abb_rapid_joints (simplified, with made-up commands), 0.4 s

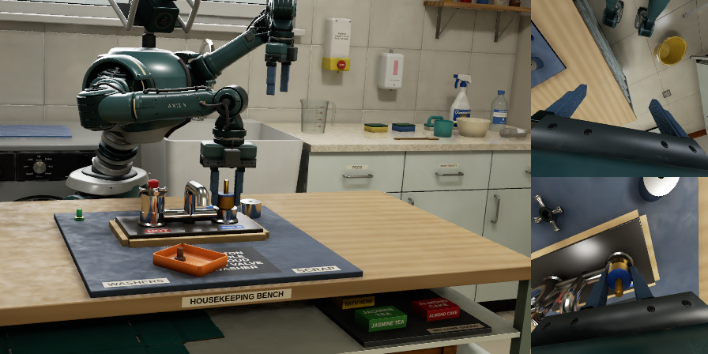R joints 83 70 -75 77 86 -99 63, 469 -502 81, 0 0 -100, 84 54 0, 37. L joints 126 10 -95 80 -56 97 -110, 418 -9 277, 0 0 -100, 0 100 0, 110. Torso joints 341. Base. Camera 1014 -1974 458, -29 93 -20, 95 31 6
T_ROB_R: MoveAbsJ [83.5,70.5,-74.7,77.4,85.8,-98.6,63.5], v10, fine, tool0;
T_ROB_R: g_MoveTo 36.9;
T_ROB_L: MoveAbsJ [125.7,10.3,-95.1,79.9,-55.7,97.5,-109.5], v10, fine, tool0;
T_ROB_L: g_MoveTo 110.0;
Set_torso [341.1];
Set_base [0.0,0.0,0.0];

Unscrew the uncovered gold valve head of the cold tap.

T_ROB_R: MoveAbsJ [82.1,70.8,-72.8,78.0,85.8,-99.3,12.9], v20, fine, tool0;
T_ROB_R: g_MoveTo 1.0;
T_ROB_L: MoveAbsJ [125.8,10.4,-95.0,80.2,-55.6,97.4,-109.3], v10, fine, tool0;
Set_base [0.0,0.1,0.0];
